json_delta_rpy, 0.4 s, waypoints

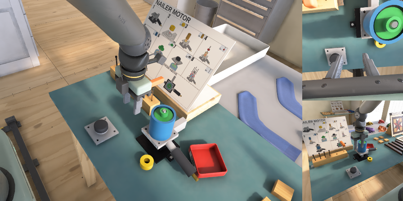R 469 21 995, 0 0 -100, 0 -100 0, 44. Camera 200 -342 1474, 49 51 -71, 78 -62 9

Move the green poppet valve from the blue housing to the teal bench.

{"arm": {"position": {"x": 63.5, "y": -75.2, "z": 49.0}, "rotation": {"roll": -0.2, "pitch": 0.0, "yaw": 0.0}}}
